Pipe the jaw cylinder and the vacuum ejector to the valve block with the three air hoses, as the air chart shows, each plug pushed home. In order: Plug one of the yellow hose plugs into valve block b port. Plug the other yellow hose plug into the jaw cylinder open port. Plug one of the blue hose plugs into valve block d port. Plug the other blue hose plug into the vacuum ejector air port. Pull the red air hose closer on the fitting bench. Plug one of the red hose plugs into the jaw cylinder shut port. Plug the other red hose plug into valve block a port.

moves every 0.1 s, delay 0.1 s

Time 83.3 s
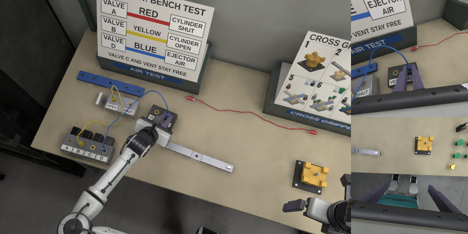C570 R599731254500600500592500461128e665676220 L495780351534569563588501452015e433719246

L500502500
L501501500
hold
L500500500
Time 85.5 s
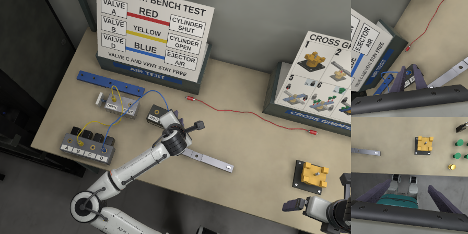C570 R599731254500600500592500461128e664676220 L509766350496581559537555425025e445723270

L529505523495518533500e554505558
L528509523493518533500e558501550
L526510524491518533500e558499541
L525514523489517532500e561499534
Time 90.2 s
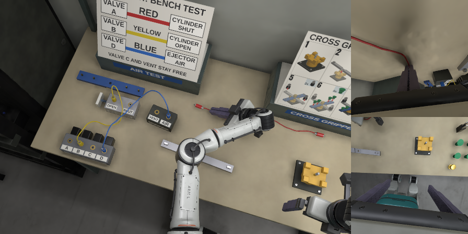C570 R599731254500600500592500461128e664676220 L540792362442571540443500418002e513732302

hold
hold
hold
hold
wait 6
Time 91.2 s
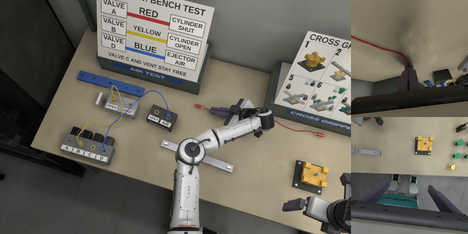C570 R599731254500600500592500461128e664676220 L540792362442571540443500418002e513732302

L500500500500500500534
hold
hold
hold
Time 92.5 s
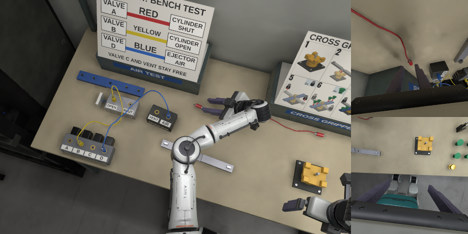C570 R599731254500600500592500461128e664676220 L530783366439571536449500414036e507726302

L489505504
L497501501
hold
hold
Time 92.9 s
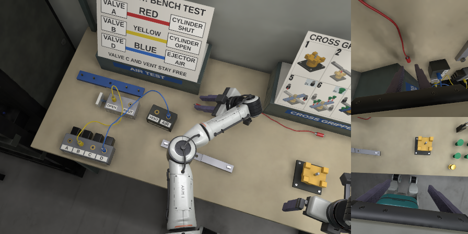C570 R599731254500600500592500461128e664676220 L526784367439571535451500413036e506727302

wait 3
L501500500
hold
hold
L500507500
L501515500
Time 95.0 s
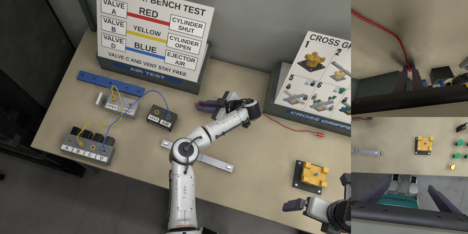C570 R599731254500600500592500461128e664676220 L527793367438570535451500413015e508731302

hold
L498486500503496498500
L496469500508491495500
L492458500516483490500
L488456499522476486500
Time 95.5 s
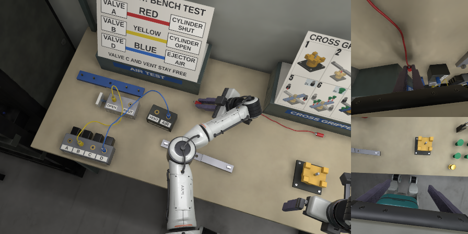C570 R599731254500600500592500461128e664676220 L525781367439571536465516408015e504727302

L482458498525472485500
L477461498525471485500e475485497
L472464498525472485500e472477495
L468467498525472484500e470470493
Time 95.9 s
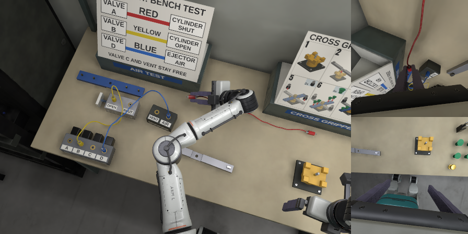C570 R599731254500600500592500461128e665676220 L515764367441571538512554417015e492720301

L464473497524471484500e468477490
L461478497524471483500e466490488
L459482497524472483500
L456486497524472484500
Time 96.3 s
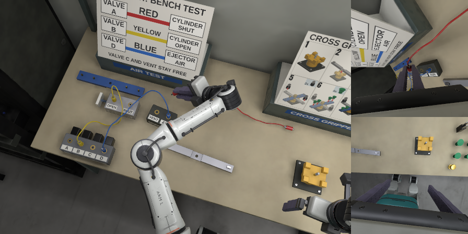C570 R599731254500600500592500461128e665676220 L499754365443572539557570456015e477714295

L455492497524471484500
L455497498524471483500
L455503498524472483500
L456509498523472483500
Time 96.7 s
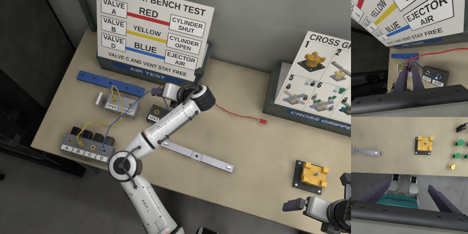C570 R599731254500600500592500461128e665676220 L476753364444572541582554519015e462718287

L458516499523472483500
L462523500523472482500
L467529501524472482500
L473534502523473483500
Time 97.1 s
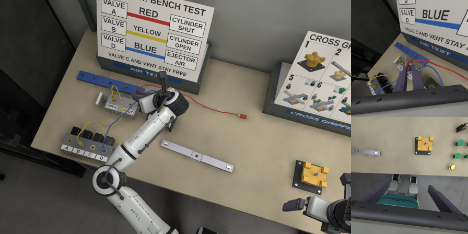C570 R599731254500600500592500461128e665676220 L461762364445572543576522561015e451722278

L482535502516481487500
L490531502509489492500
L496518501504495496500
hold
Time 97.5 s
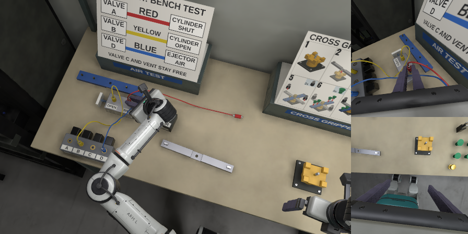C570 R599731254500600500592500461128e665676220 L456774365446572544563500578015e449725275

L500500499
hold
L500500500
hold
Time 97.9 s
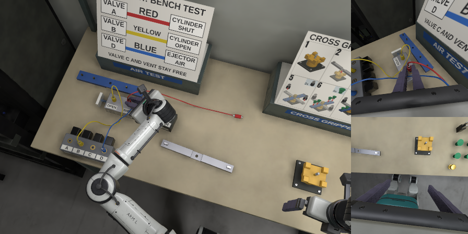C570 R599731254500600500592500461128e665676220 L456774365446572543563500578015e448725274

hold
L500503501
L499507501
L499508500
L500507500
L501509500
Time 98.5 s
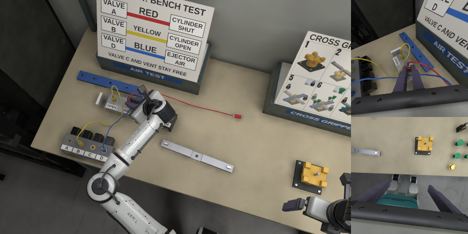C570 R599731254500600500592500461128e665676220 L456777365446572544563500578015e449726275

L501512499
L501516499
L501519498
L501519498
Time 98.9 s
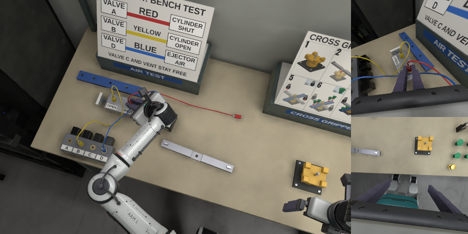C570 R599731254500600500592500461128e665676220 L456778365445570545563499578015e449727275

L501514499
L500507500
L500500500
L500499500
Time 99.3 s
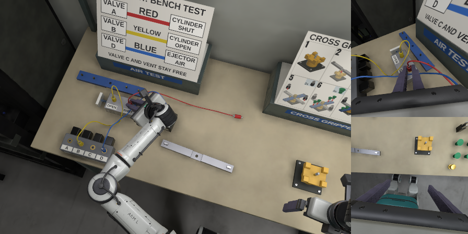C570 R599731254500600500592500461128e665676220 L456779365445571544563500578015e449727275

hold
L500499500
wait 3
L500499500500500500516
hold
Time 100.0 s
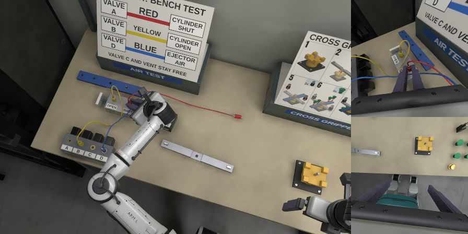C570 R599731254500600500592500461128e665676220 L456779365446572543563500578015e449726275

hold
hold
hold
hold
L504494496
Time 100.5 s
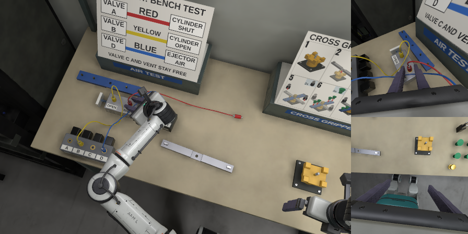C570 R599731254500600500592500461128e665676220 L456779365446572544563500578031e449726275

L512481488
L524470482500499495500
L537465479499497485500e498489499
L547466480498496478505e502489504
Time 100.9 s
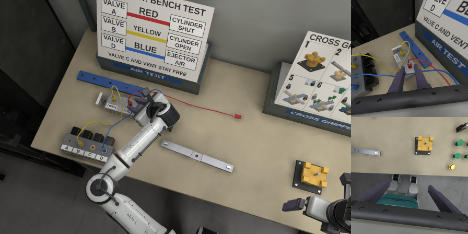C570 R599731254500600500592500461128e665676220 L464770359450575543562496578031e448723274

L556470483497496475500e509492509
L563476488496495474500e514493514
L567482491495494473500
L570488494493494473500
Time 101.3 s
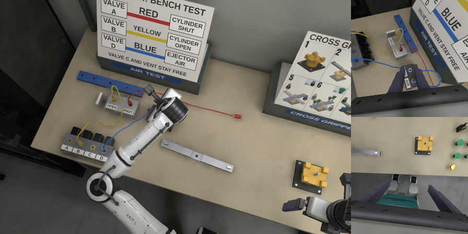C570 R599731254500600500592500461128e664676220 L489757353479590537552478583036e453720279

L571494497492494474500
L571500499491494474500
L570505501490494474500
L569509503490494475500e519506514
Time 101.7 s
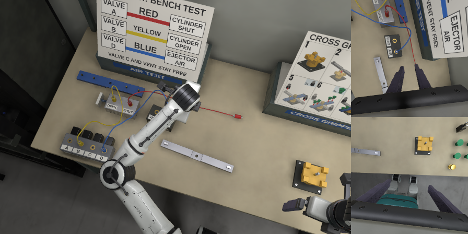C570 R599731254500600500592500461128e664676220 L520756351513596525533472590036e463722288

L568515504489494476500
L565520505488494476500
L562526506487495477500
L555533506487495478500
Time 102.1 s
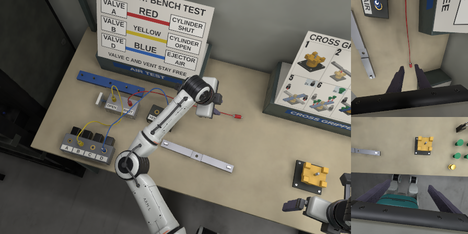C570 R599731254500600500592500461128e665676220 L549763353545589510515481597036e473728294

L547540506486496479500
L533542505488497483500
L518539503492497488500
L507527502496498493500
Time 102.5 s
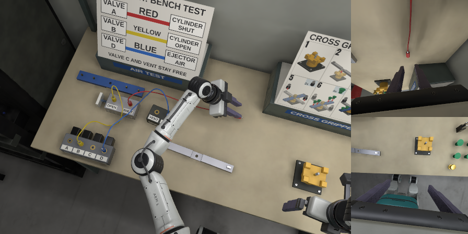C570 R599731254500600500592500461128e665676220 L567779355567574497507498600036e481741295

L501512501
hold
hold
hold
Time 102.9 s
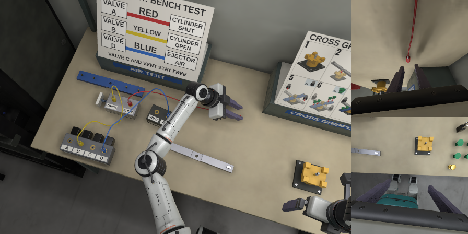C570 R599731254500600500592500461128e665676220 L568784356571571496506500600036e481743295

hold
L500508500
L500516500
L500519500
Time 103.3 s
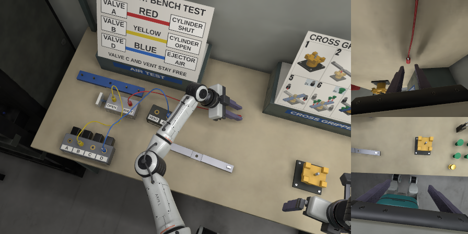C570 R599731254500600500592500461128e665676220 L568788356570571496506500600036e482744294

L500517500
L500511500
L500506500
L500503500
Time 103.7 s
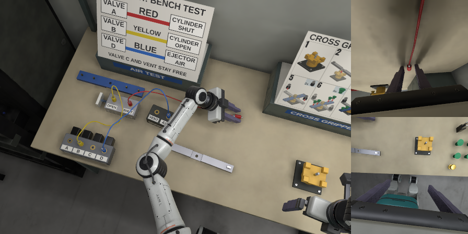C570 R599731254500600500592500461128e665676220 L568793356571571496506500600036e482746294

hold
hold
L500501500500500500464
hold
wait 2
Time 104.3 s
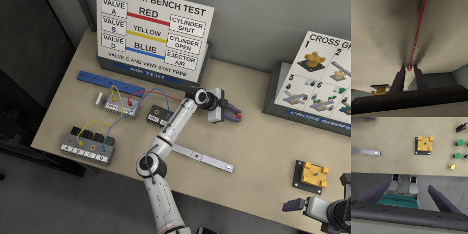C570 R599731254500600500592500461128e665676220 L568793355571570496506500600015e482746294

hold
hold
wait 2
L491486503502501501500
L481469505506503501500e484483499
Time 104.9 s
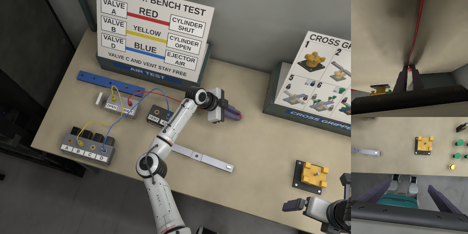C570 R599731254500600500592500461128e665676220 L567791356570571496506499600015e481745294

L470456504512506502500
L461453501516508504500
L454454499518510505500
L450458497519511505500
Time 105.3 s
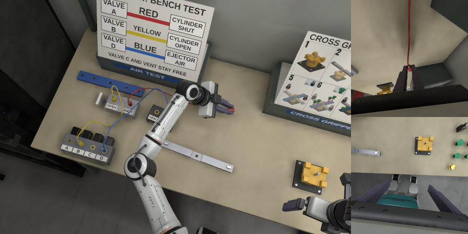C570 R599731254500600500592500461128e665676220 L550771357566575506518477596015e468736290

L447463495518510505500
L444467493518510506500
L443470492518511507500
L441473490517511508500
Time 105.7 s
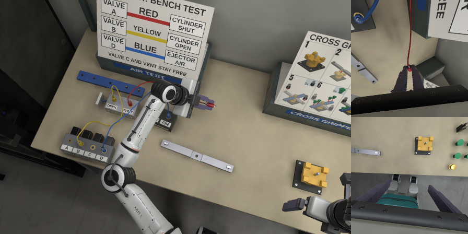C570 R599731254500600500592500461128e665676220 L529757355562577517533455583015e453729279

L440477489516511508500
L439480489516511509500
L438482488516511510500
L437484487517511510500
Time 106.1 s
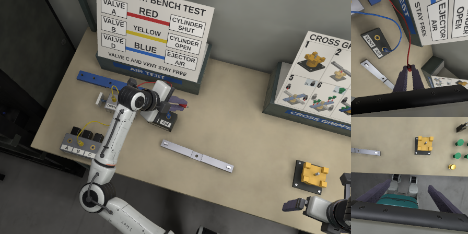C570 R599731254500600500592500461128e665676220 L502747350555579527552442562015e441722264

L437487486516511510500
L436490486515511511500
L436493486515511512500e488489462
L436496485515511513500
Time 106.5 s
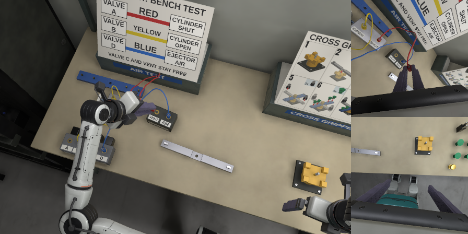C570 R599731254500600500592500461128e665676220 L474742343548579538570439537015e434715246

L435498485515511513500
L435501485514511514500
L436505485513511515500
L436509485513511515500
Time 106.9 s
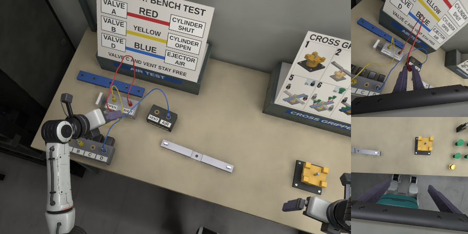C570 R599731254500600500592500461128e665676220 L445741337540578548586449511015e431713233

L436514485513510515500
L438519485513510516500
L442527487512510517500
L446534488511510517500
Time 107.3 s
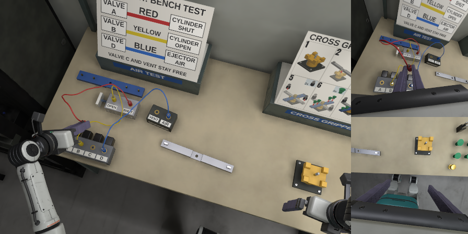C570 R599731254500600500592500461128e665676220 L417749330531575558595470488015e431716226

L455542491510509517500
L466548494509508517500
L480544498506506512500
L491535501503503506500
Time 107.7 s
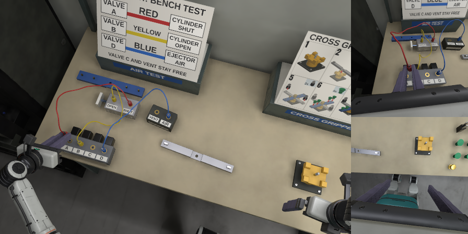C570 R599731254500600500592500461128e665676220 L400768326522572565596496473015e430724222

L498519502501501503500
L500506500
hold
hold
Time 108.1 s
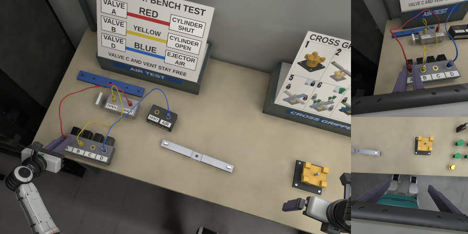C570 R599731254500600500592500461128e665676220 L398775327520572566596500471015e430726222

hold
hold
hold
L500503500
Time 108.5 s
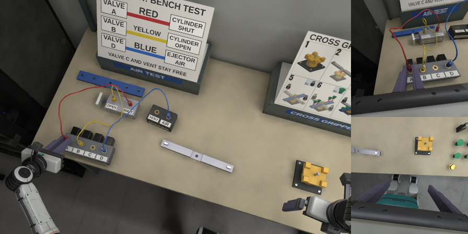C570 R599731254500600500592500461128e665676220 L399775327520572566596500471015e430726222

L500506500
L500507501
L500507500
L500509499
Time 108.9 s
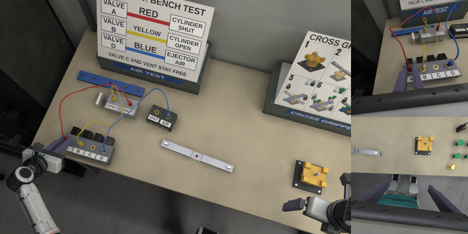C570 R599731254500600500592500461128e665676220 L399777327520572566596500471015e431727222

L500512498
L500516497
L500519497
L499518497
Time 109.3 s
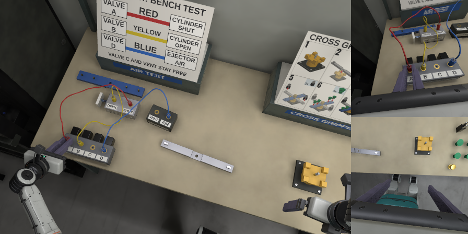C570 R599731254500600500592500461128e665676220 L399779327520570569596501472015e431729222

L499513497
L500506498
L500500499
L500499499
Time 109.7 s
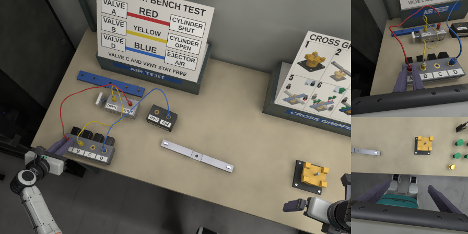C570 R599731254500600500592500461128e665676220 L399780327520571568596500471015e431728222

hold
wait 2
L500499499500500500516
hold
hold
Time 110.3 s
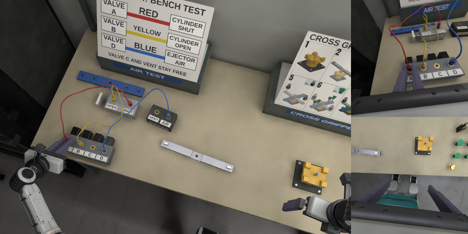C570 R599731254500600500592500461128e665676220 L399780327520572567596500471015e431728222

hold
L500499499
L499492495
L496482487
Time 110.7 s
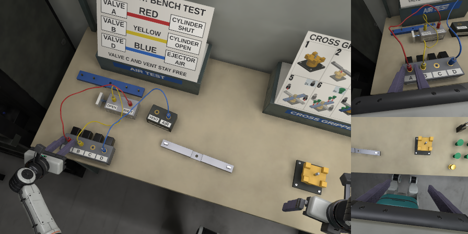C570 R599731254500600500592500461128e665676220 L398779326520572567596500471031e431727221

L495470482
L494459481500500500529
L496453485
L497452490
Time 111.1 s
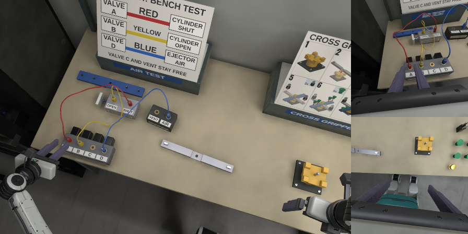C570 R599731254500600500592500461128e665676220 L396764319520572567596500471031e431722216

L498458495
L500467498
L500480500
L500492501
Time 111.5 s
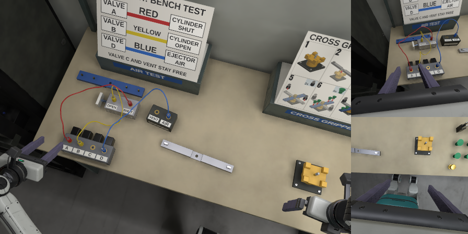C570 R599731254500600500592500461128e665676220 L396747317520572567596500471060e431717218

hold
hold
hold
hold
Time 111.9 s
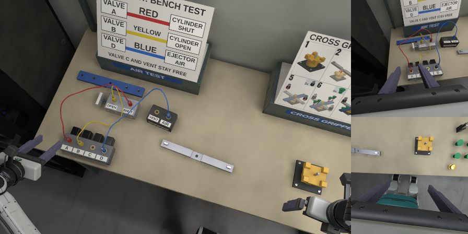C570 R599731254500600500592500461128e665676220 L396746317520572567596500471060e431717218

hold
hold
hold
hold
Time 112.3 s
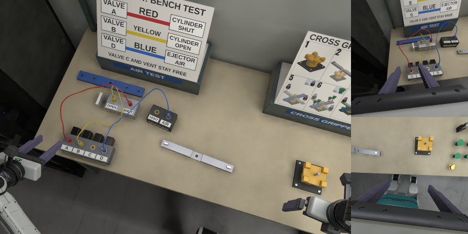C570 R599731254500600500592500461128e665676220 L396746317520572567596500471060e431717218

hold
hold
hold
hold
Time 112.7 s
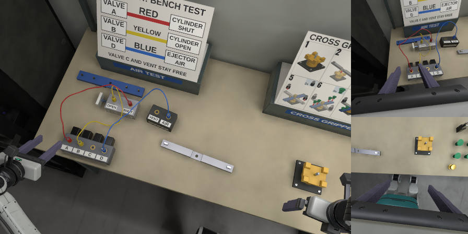C570 R599731254500600500592500461128e665676220 L396746317520572567596500471060e431717218

done
